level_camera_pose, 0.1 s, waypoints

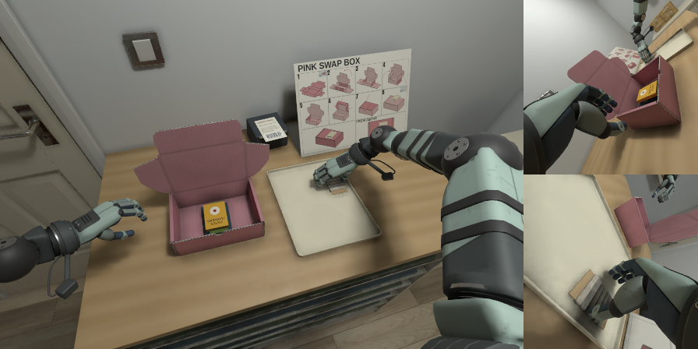R 214 612 506, -6 97 22, -97 0 -25, 68, tips 13 0 104, 17 80 105, 3 80 105, -11 80 102. L -278 499 289, 32 87 37, -56 49 -67, 28, tips 12 -19 105, 18 -60 105, 3 -60 105, -10 -60 102. Base. Head -14 49. Camera 637, 0 75 66, 100 0 0
R553653377494597522403500475068t500500500i500500500m500500500r500500500 L431625322532587537444549433028t500500500i500500500m500500500r500500500 B500500500 E500500

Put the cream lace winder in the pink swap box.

R555652378494597522403500476067t499499500i500501500 L430625322532587537444549434028t499500499i500501500 E505500
